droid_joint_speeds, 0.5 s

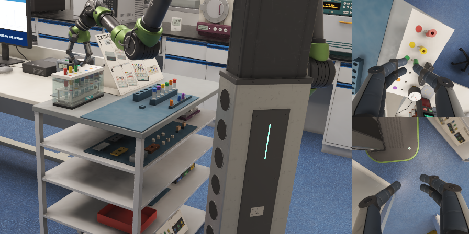R joints 1 -26 85 -1 -98 -1, 150 -224 713, 0 0 -100, 100 0 0, 39, tips 0 -29 145, 12 28 147, -12 28 147. L joints 19 24 86 -28 -80 -138, 606 461 1038, 1 1 -100, 43 90 2, 11, tips 0 14 144, 12 -15 147, -12 -15 147. Torso joints 758. Base. Camera -1176 649 1435, 89 -32 -33, -31 -95 7

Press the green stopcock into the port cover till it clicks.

[0.01, -0.01, 0.00, -0.01, 0.01, -0.01, 0.69, 0.000, 0.000, 0.000, 0.000, 0.000, 0.000, 0.000, 0.000, 0.000, -0.12, -0.08, 0.26, -0.05, -0.22, 0.01, 0.82, 0.000, 0.004, 0.001, 0.000, -0.003, 0.000, 0.000, -0.002, 0.000, 0.001, 0.000, 0.000, -0.002]
